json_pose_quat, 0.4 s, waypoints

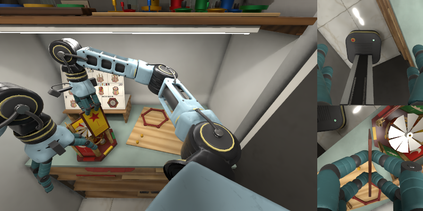R 517 -240 1147, -1 8 -100, 99 -11 -1, 0, tips 18 -7 130, 19 7 130, -19 6 130, -19 -7 130. L 403 -80 1115, 0 0 -100, 0 -100 0, 112, tips 19 66 131, 19 -66 131, -19 -66 131, -19 66 131. Base. Head -60 39. Camera 98 -75 1460, 39 -67 -63, -86 -50 0
{"right": {"position": [0.517, -0.240, 1.147], "rotation": [0.030, -0.743, -0.668, -0.023], "gripper": 0.000, "thumb": [0.018, -0.007, 0.130], "index": [0.019, 0.007, 0.130], "middle": [-0.019, 0.006, 0.130], "ring": [-0.019, -0.007, 0.130]}, "left": {"position": [0.403, -0.080, 1.115], "rotation": [0.001, -1.000, 0.000, 0.001], "gripper": 0.112, "thumb": [0.019, 0.066, 0.131], "index": [0.019, -0.066, 0.131], "middle": [-0.019, -0.066, 0.131], "ring": [-0.019, 0.066, 0.131]}, "base": [0.000, 0.000, 0.000], "head": [-1.044, 0.684]}

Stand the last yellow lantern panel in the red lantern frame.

{"right": {"position": [0.552, -0.232, 1.147], "rotation": [0.026, -0.696, -0.717, -0.026], "thumb": [0.018, 0.016, 0.116], "index": [0.019, -0.027, 0.104], "middle": [-0.019, -0.029, 0.104], "ring": [-0.019, 0.028, 0.104]}, "left": {"position": [0.403, -0.080, 1.114]}, "head": [-1.041, 0.685]}
